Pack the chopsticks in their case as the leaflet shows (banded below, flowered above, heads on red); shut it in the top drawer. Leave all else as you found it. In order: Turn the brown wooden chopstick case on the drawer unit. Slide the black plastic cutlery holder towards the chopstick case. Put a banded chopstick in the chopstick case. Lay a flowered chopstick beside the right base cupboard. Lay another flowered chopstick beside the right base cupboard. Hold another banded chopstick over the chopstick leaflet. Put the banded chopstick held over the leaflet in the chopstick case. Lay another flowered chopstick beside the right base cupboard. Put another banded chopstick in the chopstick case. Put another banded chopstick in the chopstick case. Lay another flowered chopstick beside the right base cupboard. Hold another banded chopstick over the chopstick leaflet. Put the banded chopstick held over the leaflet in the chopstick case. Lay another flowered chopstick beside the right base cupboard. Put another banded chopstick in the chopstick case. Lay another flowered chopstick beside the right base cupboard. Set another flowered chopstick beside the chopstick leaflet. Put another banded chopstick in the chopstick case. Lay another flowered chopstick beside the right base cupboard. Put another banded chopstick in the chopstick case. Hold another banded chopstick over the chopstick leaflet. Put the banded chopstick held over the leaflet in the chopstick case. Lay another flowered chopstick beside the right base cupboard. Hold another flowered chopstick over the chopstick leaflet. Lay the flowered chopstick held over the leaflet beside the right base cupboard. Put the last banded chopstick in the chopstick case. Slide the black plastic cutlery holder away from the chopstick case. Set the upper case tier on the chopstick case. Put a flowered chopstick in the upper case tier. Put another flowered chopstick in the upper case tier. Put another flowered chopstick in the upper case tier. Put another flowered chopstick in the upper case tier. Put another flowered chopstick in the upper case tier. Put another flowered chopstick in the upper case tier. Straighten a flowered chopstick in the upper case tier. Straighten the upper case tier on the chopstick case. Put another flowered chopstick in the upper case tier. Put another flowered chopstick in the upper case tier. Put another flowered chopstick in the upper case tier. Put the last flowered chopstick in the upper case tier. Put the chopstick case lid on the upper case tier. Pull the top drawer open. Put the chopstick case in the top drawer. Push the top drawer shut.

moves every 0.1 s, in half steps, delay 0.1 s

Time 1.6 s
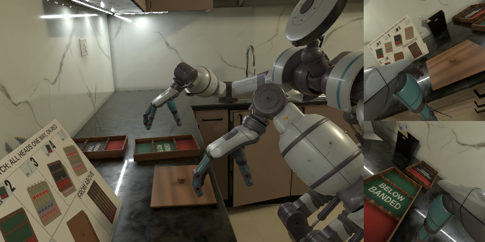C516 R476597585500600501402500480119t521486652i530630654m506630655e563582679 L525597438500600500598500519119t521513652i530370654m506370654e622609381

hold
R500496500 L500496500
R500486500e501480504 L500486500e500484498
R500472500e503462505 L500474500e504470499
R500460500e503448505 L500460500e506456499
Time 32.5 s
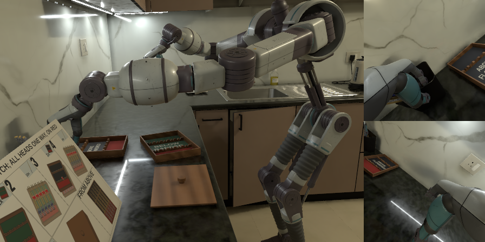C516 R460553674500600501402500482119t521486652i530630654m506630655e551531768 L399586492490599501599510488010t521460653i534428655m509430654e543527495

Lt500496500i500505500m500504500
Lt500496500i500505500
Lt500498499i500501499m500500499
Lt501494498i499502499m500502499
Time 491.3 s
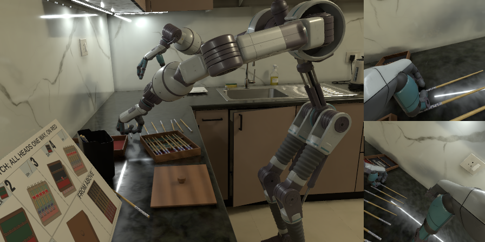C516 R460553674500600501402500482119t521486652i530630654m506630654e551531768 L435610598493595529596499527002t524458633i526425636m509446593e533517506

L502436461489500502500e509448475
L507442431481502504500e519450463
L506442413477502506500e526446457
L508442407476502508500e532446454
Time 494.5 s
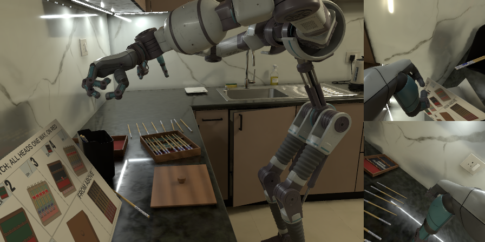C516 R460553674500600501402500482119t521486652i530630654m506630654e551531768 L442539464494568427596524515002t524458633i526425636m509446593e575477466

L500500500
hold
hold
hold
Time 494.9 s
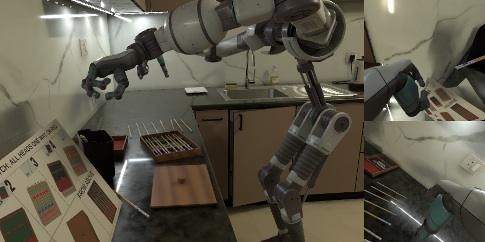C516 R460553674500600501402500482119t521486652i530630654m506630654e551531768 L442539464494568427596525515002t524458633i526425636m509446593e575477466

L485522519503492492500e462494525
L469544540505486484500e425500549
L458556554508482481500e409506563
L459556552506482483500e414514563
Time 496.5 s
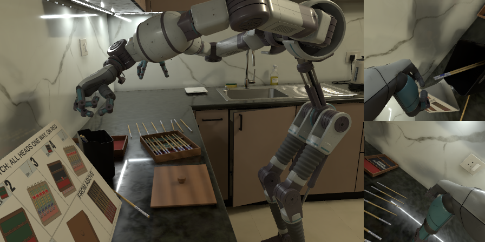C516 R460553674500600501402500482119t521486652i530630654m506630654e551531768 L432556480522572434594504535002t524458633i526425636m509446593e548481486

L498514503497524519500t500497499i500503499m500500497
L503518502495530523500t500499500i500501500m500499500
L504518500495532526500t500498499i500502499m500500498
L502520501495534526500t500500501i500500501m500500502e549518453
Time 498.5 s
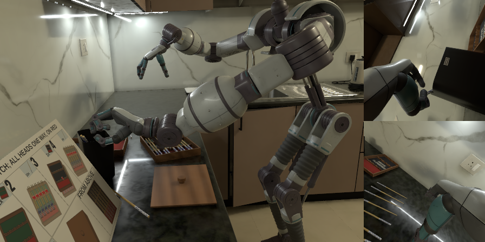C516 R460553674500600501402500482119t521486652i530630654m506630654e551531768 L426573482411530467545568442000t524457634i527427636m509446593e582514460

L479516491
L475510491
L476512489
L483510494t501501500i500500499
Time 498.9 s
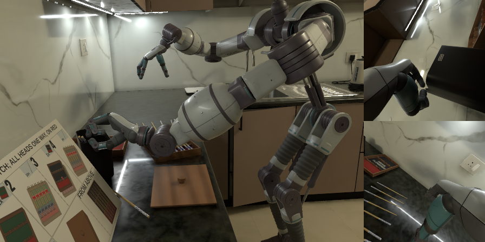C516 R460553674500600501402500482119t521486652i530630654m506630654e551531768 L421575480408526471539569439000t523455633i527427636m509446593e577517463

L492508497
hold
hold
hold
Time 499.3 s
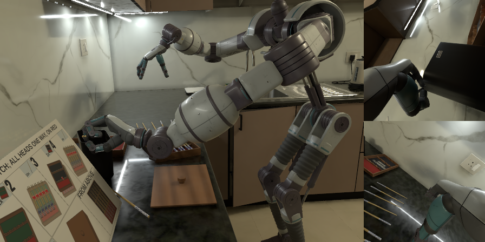C516 R460553674500600501402501482119t521486652i530630654m506630654e551531768 L420576479408527471539569439000t524457633i527427635m509446593e575518464

L500500500
Lt500497500i500503500
Lt500495500i500504500
Li501504500
Lt500501500i500501500
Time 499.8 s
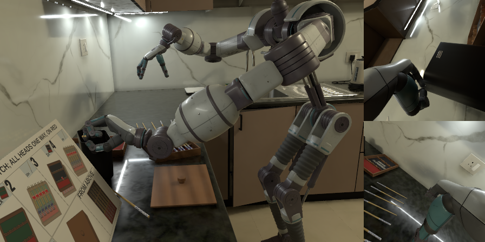C516 R460553674500600501402500482119t521486652i530630654m506630654e551531768 L420576479408527471539569439000t524455633i527429635m509446593e576518464

Lt500499499i500502499m500500499
Lt501498498i500503498m500501496
hold
Lt501496498m500500496
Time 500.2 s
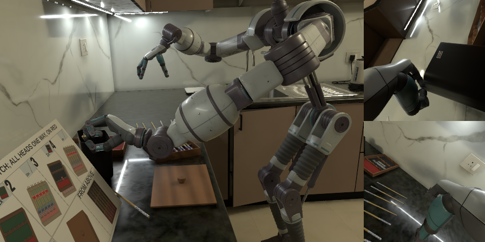C516 R460553674500600501402500482119t521486652i530630654m506630654e551531768 L420576479408527471539569439000t524455633i527430635m509446592e575518464

Lm500500496
Lm500500496
Lm500500496
Lt500498499i500502499m500500499
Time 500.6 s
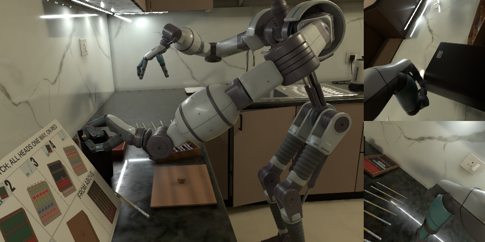C516 R460553674500600501402500482119t521486652i530630654m506630654e551531768 L420576479408527471539569439000t524454633i527430635m509446586e575518464

Lt500501500i500501500m500500502
Li500499500m500500503
Lt500501500
Lt500501500i500498500
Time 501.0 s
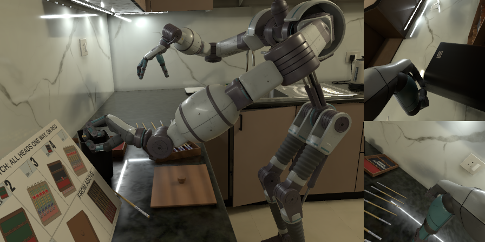C516 R460553674500600501402500482119t521486652i530630654m506630654e551531768 L420576479408527471539569439000t524455633i527429635m509446586e575518464

hold
L502500501
L503498502m500500501
L504498500m500500503
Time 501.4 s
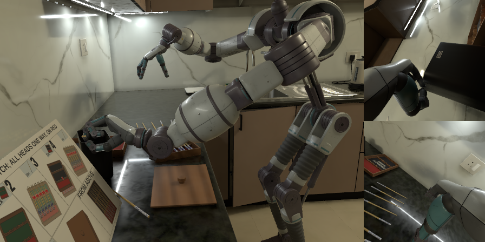C516 R460553674500600501402500482119t521486652i530630654m506630654e551531768 L420576479408527471539569439000t524456633i527428635m509446587e576518464

hold
hold
Li500499500m500500502
Lm500500502
Lt500497500i500503500m500499503
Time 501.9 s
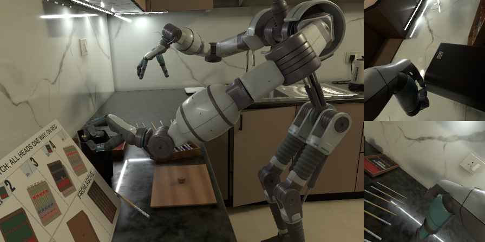C516 R460553674500600501402500482119t521486652i530630654m506630654e551531768 L420576479408527471539569439000t524456633i527427635m509446591e576518464

Lt500495500i500505500
hold
Lt501500500i500501500
Lt501499498i500502498m500500498
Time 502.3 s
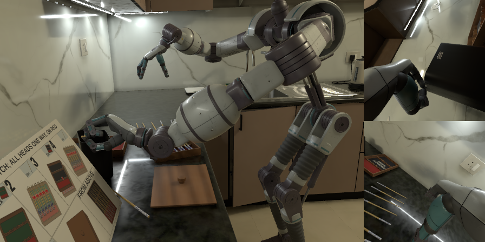C516 R460553674500600501402500482119t521486652i530630654m506630654e551531768 L420576479408527471539569439000t523454634i527429636m509445593e576518464

Lt502498498i501503498m500501496
Lt501497498
Lt501496499m500500496
Li500503499m500500496
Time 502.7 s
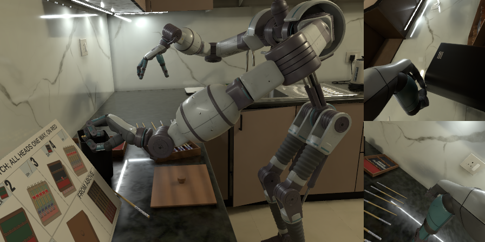C516 R460553674500600501402500482119t521486652i530630654m506630654e551531768 L420576479408527471539569439000t524454633i527430635m509446590e576518464

Lm500500496
Lt501497498m500500496
hold
L500498496m500500496
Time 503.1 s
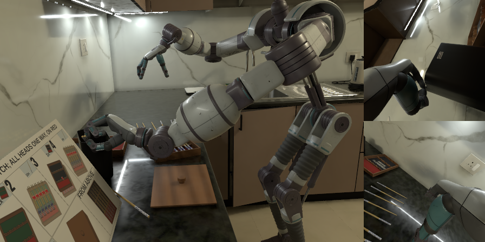C516 R460553674500600501402500482119t521486652i530630654m506630654e551531768 L421576479408527471539569439000t523454633i527430635m509446585e576518464

L500490488
L502482482
L503478481m500499499
L505474474501498498500t500499500m500499500
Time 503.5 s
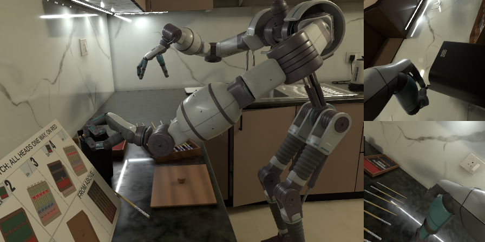C516 R460553674500600501402500482119t521486652i530630654m506630654e551531768 L421574477408527471539569439000t524452632i527431635m509446581e577517463

L508464465502490494500m500500502e521474485
L510452454501484491500m500500503
L514444449500482488500
L513452454500482488500m500500502
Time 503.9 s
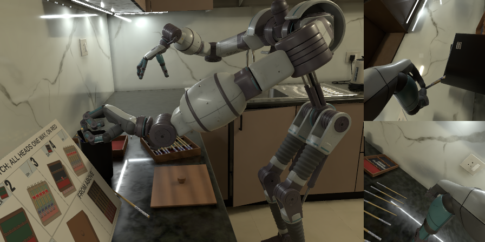C516 R460553674500600501402500482119t521486652i530630654m506630654e551530768 L423566469412531464547567442000t524452633i527431635m509445583e582512460

L511456462501484491500
L509470472501488491500
L504476479502492494500
L503484485500494496500e505484496
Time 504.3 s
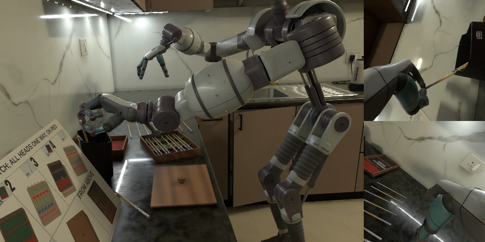C516 R460553674500600501402500482119t521486652i530630654m506630654e551531768 L425558461418537456557564448000t524453633i527431635m509445585e588508457

L502490489e501486498
hold
L501498498500498500500
hold
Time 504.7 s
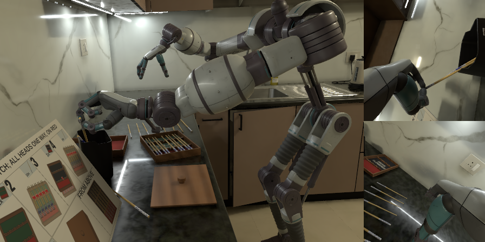C516 R460553674500600501402500482119t521486652i530630654m506630654e551531768 L425556459420538454559563449000t524453633i527431635m509445585e589505457

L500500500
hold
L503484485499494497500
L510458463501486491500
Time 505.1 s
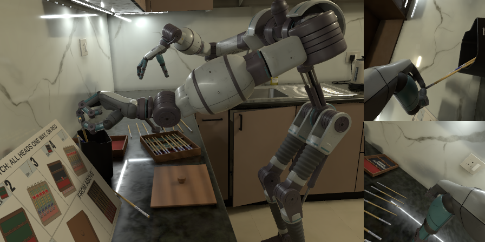C516 R460553674500600501402500482119t521486652i530630654m506630654e551531768 L426556459420538454559563450000t524453633i527431635m509445585e589505457

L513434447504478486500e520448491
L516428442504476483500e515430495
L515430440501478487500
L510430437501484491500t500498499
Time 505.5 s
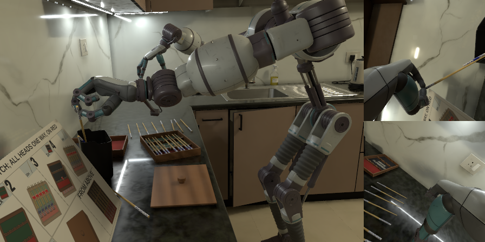C516 R460553674500600501402500482119t521486652i530630654m506630654e551531768 L429543448431546443571558460000t524453633i527431635m509445585e592496455

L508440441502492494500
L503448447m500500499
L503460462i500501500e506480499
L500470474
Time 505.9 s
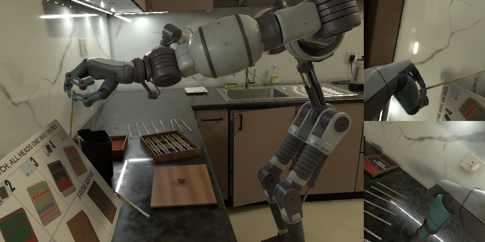C516 R460553674500600501402500482119t521486652i530630654m506630654e551531768 L430532436436548441575556464000t524452632i527431635m509445584e595489455

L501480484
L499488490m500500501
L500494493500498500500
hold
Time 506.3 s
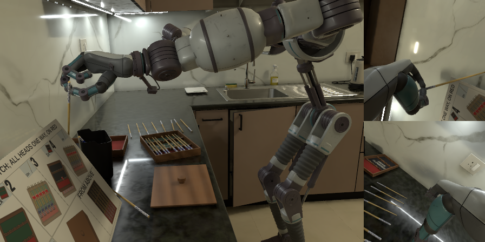C516 R460553674500600501402500482119t521486652i530630654m506630654e551531768 L430528433436548440575556465000t524452632i527431635m509445584e596487454

hold
hold
hold
L484498542510502499500
L468498582520502499500
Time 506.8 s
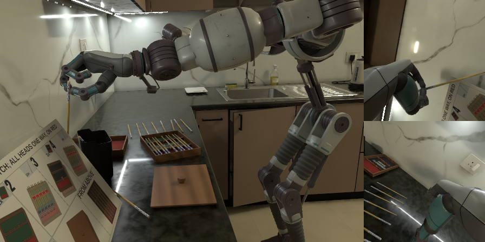C516 R460553674500600501402500482119t521486652i530630654m506630654e551531768 L430528433436549440575556465000t524452632i527431635m509445585e596486455

L459500607524502496500t501499500
L461506608524500496500
L465508609525500495500
L470512605525502495500
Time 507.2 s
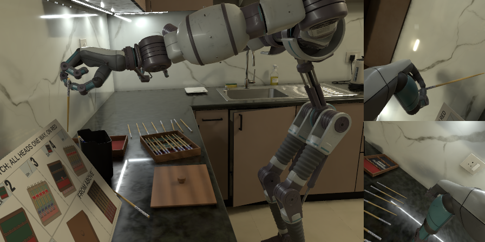C516 R460553674500600501402501482119t521486652i530630654m506630654e551531768 L422529455437559450576560474000t524452633i527431635m509445585e589483458

L473514604525502495500i500502499e456484524
L475520605525500495500t500498499e455484526
L475520605524500492500e450484529
L479530606525500490500t500497499m500500499e453488529
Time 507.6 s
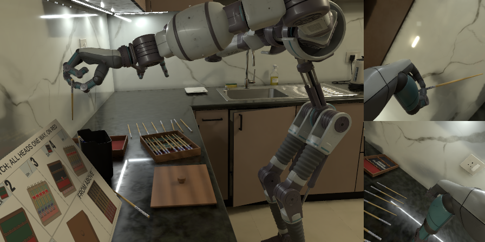C516 R460553674500600501402500482119t521486652i530630654m506630654e551530768 L417532477439570462578560485000t524452633i527431635m509445585e579480463

L480526604524500492500i500503499m500500498e454488530
L486534603523498491500m500500497e454496530
L489536602524498489500e453498532
L490540601524498489500e455496533
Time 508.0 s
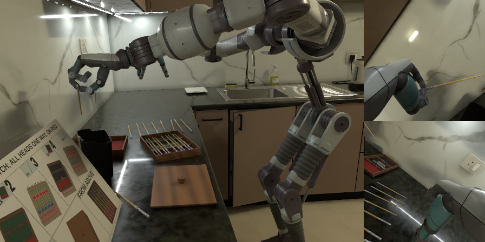C516 R460553674500600501402501482119t521486652i530630654m506630654e551531768 L414540499444579474582557496000t524452633i527431636m509445582e570478469

L490540601522498488500i501503498e453498536
L495548599520498487500e454506534
L495542599522498488500e457508534
L500552595520498487500m500500501e456512536
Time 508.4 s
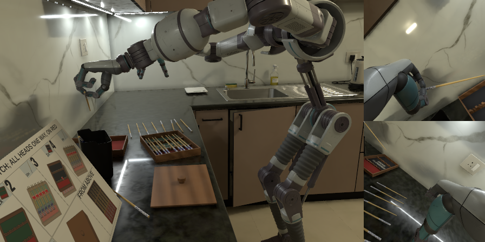C516 R460553674500600501402500482119t521486652i530630654m506630654e551531768 L413549521452587487587549505000t524452633i528431636m509445582e560478476

L500550595520498487500e457512537
L503554595519498486500m500499500e456516538
L506558594519498486500e459518538
L507560593519498486500e458522539
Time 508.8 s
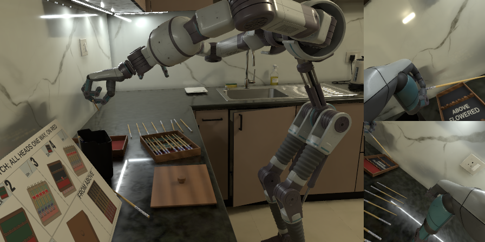C516 R460553674500600501402501482119t521486652i530630654m506630654e551531768 L413560541460592499591539513000t524452633i528431636m509445582e551481484

L509560589517498485500m500500501e459520540
L512566589516496482500t500498499i500502499e457528544
L512562589515496484500m500501502e464526541
L513564587517496485500e463530543
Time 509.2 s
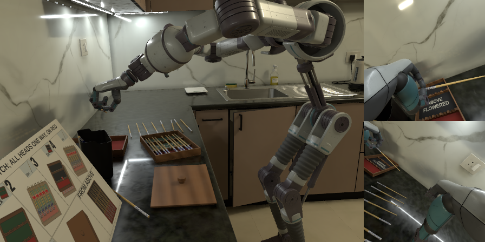C516 R460553674500600501402500482119t521486652i530630654m506630654e551531768 L416573560471595510594527520000t524452633i528431636m509445583e543486492

L515570584515498484500m500501502e465532544
L517570585514498483500e467534543
L517566585513498484500e468536546
L520574582513496484500e467544548
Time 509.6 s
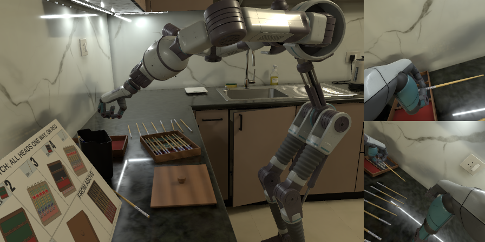C516 R460553674500600501402500482119t521486652i530630654m506630654e551531768 L419587579482596520596513524000t524452633i527431636m509446585e535492501

L520572580513496484500e472540546
L521574574513498484500e471544548
L512572551509498489500e482546536
L508574524e489550524
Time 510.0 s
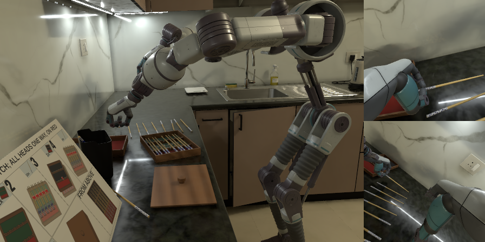C516 R460553674500600501402500482119t521486652i530630654m506630654e551531768 L424602595493596528596500526000t524452633i527431636m509446585e529501511

L502556504e493538515
L502536501500500500500
L500520500
L500514500
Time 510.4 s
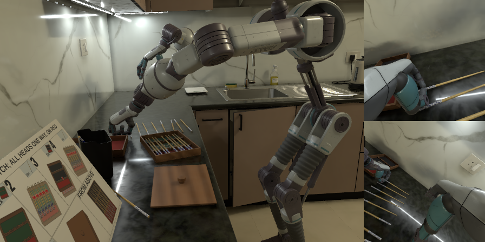C516 R460553674500600501402501482119t521486652i530630654m506630654e551531768 L425613596494596529596498527000t524452633i527431636m509446585e527509515

L500508500
hold
hold
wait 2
Lt500499500i500501500
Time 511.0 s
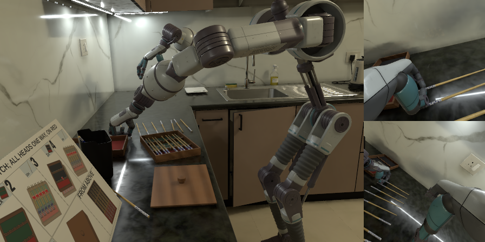C516 R460553674500600501402500482119t521486652i530630654m506630654e551531768 L425615596494596529596498527000t524452633i527431636m509446585e527510515

Lt500501500i500499500
hold
Lt500502500i500498500
Lt500503500i499497500m500500502
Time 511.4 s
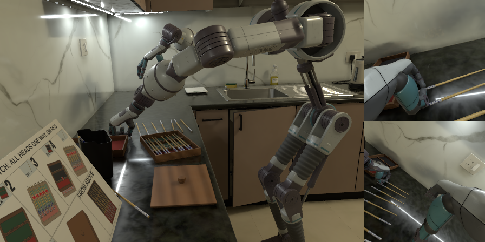C516 R460553674500600501402500482119t521486652i530630654m506630654e551531768 L424614596494596529596498527000t524452633i527431636m509446585e527510515

Lt500505500i499495500m500500505
Lm500500506
Lt500503500m500500503
Lm500500503
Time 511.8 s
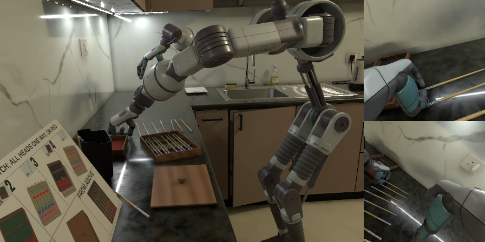C516 R460553674500600501402500482119t521486652i530630654m506630654e551531768 L425614596494596529596498527000t524457633i527426636m509446589e527510515

L500498500
L501486498m500500502
L500468496
L500450496e506464487
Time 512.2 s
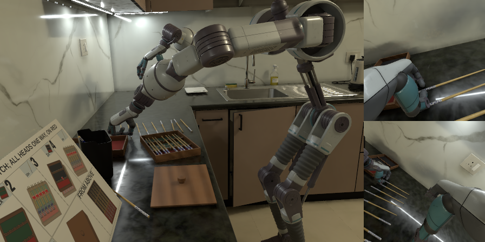C516 R460553674500600501402501482119t521486652i530630654m506630654e551531768 L425613596494596529596498527002t524458633i527425636m509446592e527510515

L502440489497500501500e503456488
L505436463488502504500e512446474
L513442432480504506500e521444461
L513440413477504506500e527442455
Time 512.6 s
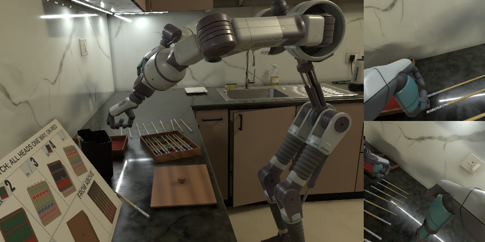C516 R460553674500600501402501482119t521486652i530630654m506630654e551531768 L425601591492597523596502526002t524458633i527425636m509446592e529501511

L514444409477502506500e531442456
L514446409475502505500e532444459
L514446409476502504500e532444461
L514450409475502503500e534448462
